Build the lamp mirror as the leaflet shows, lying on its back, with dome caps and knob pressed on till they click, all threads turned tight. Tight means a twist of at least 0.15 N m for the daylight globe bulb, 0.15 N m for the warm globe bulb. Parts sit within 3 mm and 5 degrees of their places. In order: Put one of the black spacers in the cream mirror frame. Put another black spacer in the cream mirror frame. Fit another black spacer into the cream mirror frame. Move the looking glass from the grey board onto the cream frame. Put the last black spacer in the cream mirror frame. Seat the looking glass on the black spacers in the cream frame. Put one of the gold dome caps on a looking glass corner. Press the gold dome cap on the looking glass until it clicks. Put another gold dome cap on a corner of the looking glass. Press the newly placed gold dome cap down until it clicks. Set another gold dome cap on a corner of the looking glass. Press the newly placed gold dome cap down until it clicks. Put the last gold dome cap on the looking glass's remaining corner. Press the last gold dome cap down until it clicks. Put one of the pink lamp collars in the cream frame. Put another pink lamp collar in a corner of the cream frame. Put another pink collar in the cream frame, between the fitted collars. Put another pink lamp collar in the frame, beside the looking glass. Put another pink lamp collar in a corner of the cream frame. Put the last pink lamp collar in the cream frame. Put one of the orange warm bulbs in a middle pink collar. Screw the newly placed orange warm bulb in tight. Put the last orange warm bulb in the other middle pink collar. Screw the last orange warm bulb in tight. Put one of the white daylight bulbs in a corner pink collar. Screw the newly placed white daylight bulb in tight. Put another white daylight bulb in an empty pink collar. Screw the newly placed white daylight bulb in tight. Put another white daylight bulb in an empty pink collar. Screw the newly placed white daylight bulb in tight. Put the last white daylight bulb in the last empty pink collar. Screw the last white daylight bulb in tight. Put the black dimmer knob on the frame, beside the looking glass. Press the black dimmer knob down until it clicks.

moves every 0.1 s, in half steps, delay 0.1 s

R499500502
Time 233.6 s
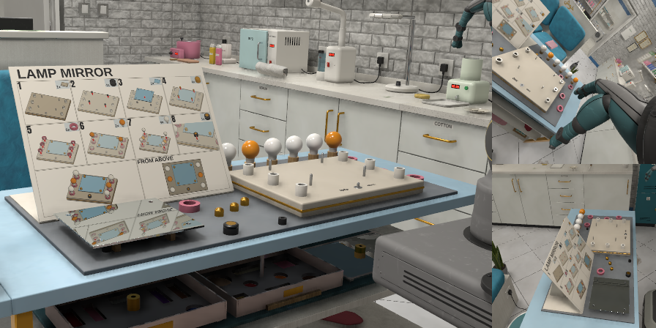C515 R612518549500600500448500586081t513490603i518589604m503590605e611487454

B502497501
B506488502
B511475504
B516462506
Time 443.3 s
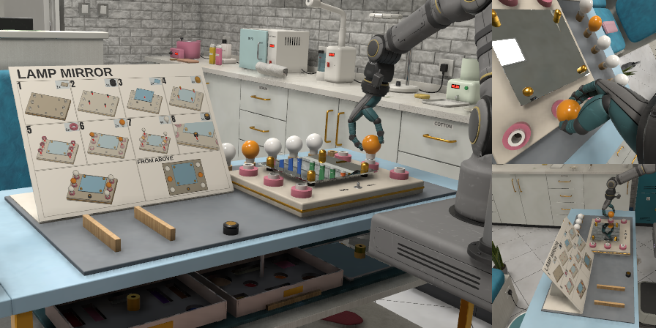C515 R576579602534589469433546558034t511514604i520561605m505561605e612494539

R511500505500660500500e480486475
R512500501500662500500e479490479
R513500500501662498500e480492482
R512500495501662498500
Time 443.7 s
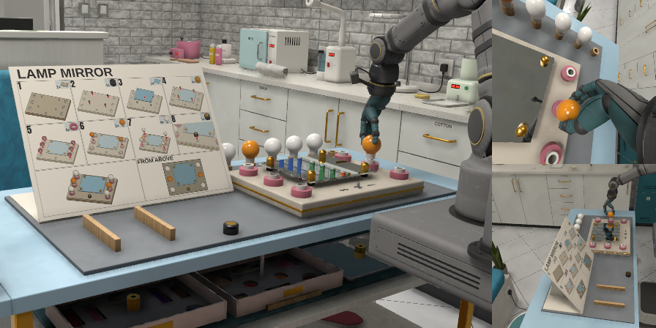C515 R577579602498589454502546589034t511515604i520561605m505561605e608492535

R511500493501662498500
R509500492501662498500
R507500490499662498500
R505500489498662499500t505519496
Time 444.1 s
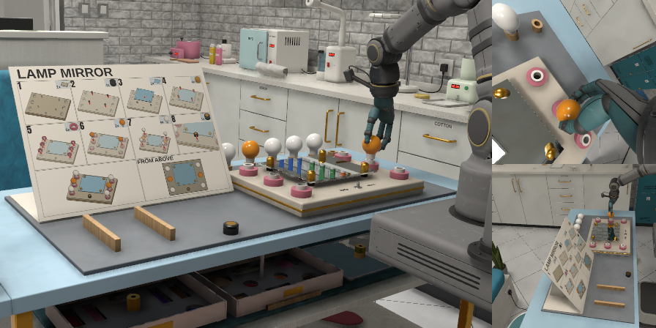C515 R578579602463589473570546554034t512515604i520561605m505562605e605491533

R502500486498662499500
R500500487498662499500
R497500489499662498500
R495500490499652498500
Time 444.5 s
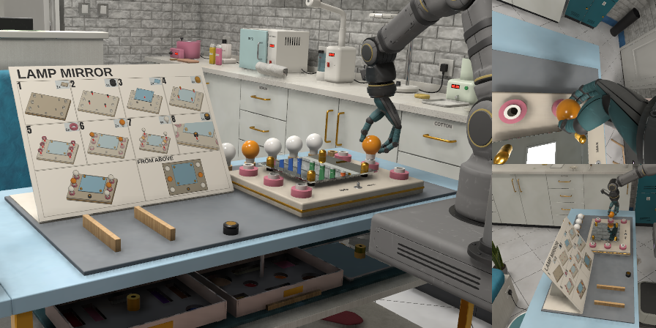C515 R578579601455589511586546480034t513515605i520561605m505561605e601491533

R496500493499612498500
R497498495498564499500
hold
Rt501518496
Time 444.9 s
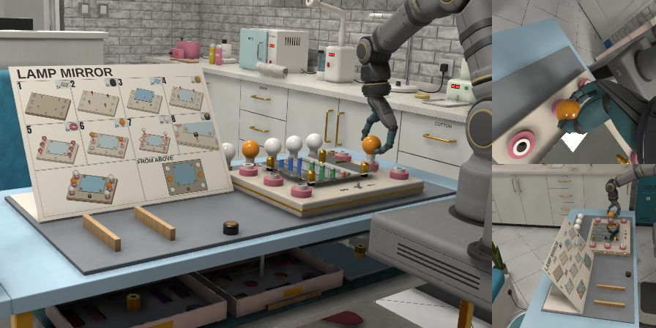C515 R577579601470589534561546435034t514515605i520562605m505561605e599493534

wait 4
R502498501
hold
hold
R502498501500498500500t500509499i499495499m500495499
R502498501500486500500t501500500i501500500m500499500
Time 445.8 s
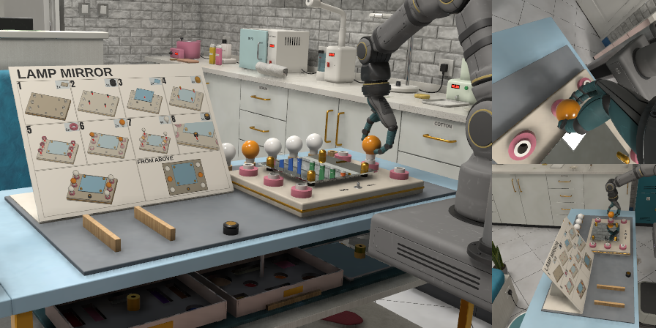C515 R577579601470589534560545434034t514515605i520562605m505561605e599493534

R505498504500446500500t500499500i500501500m500501500
R507498506500400500500t500499500i500502500m500502500
R505498510500364500500t499498500i500502500m500502500
R503498511500348500500t499498500i500503500m500503500e523492492
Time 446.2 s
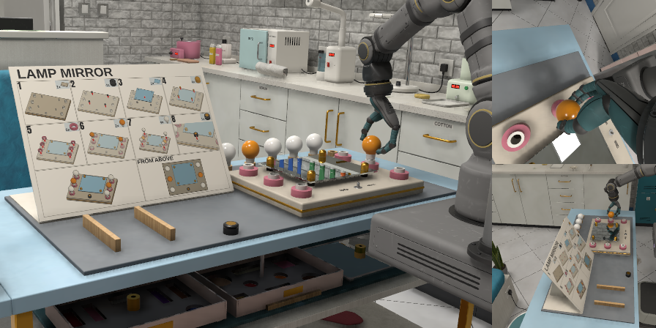C515 R578579601461589523577545456039t514512605i520563605m505563605e599492534

R500498513500342500500t499495500i500506500m500506500
R499500512500342500500t499497500
R497500512500340500500
R495500511500340500500
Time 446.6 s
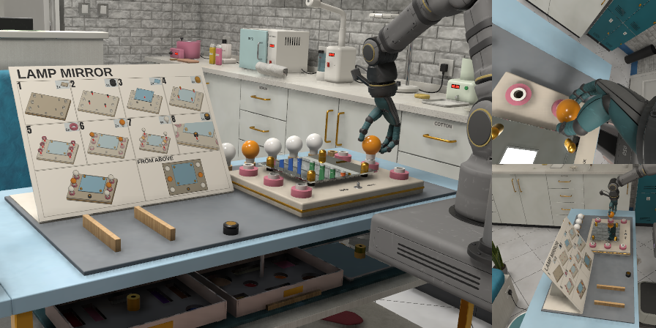C515 R578579602457589485584546529048t513509605i520569605m505569605e603491533

R493500508500340500500
R491500508500342500500
R490500505500342500500
R489498503502340501500
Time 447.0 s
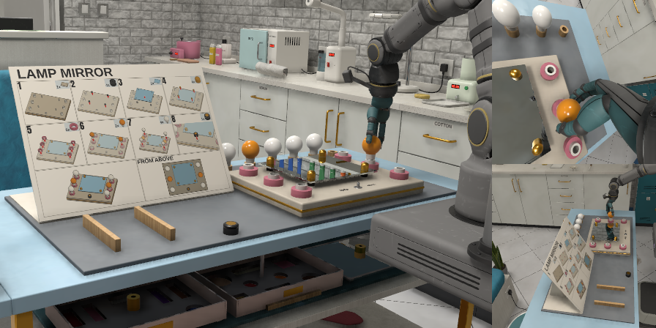C515 R577579602484589457532546583049t513509605i520570605m505569605e605491534

R487498500501340502500
R488498497499340502500e532512524
R491500495500340500500
R492500493500340500500
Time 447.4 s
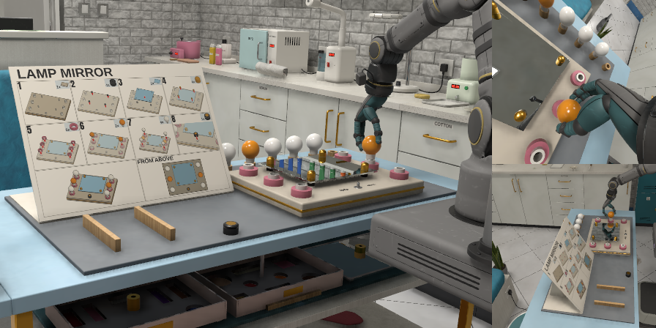C515 R577579602522589460456546578049t513509605i520570605m505569605e609492536

R495500490500340500500
R495500490500342500500
R499498489500342500500
R501500490500340500500
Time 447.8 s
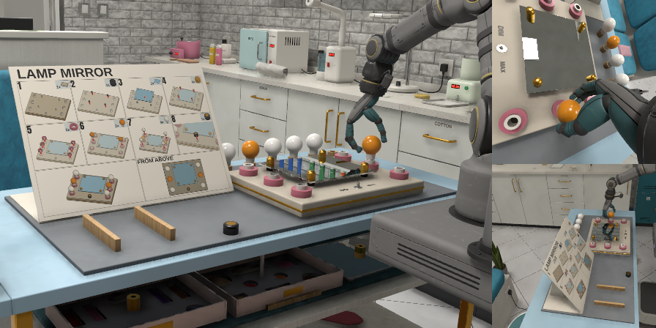C515 R576579602545589492413546517049t513509605i520570605m505569605e613495541

R503500488498340499500
R505500489498340499500e525518522
R509500492498342499500
R510498495500342500500
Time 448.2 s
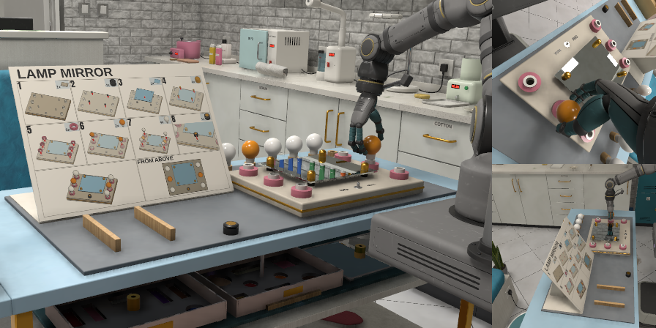C515 R576579601536589529432546443049t513509605i520570605m505569605e617497544

R511498497500342500500
R511500497500340500500
R513500500498340499500
R512500501498348499500
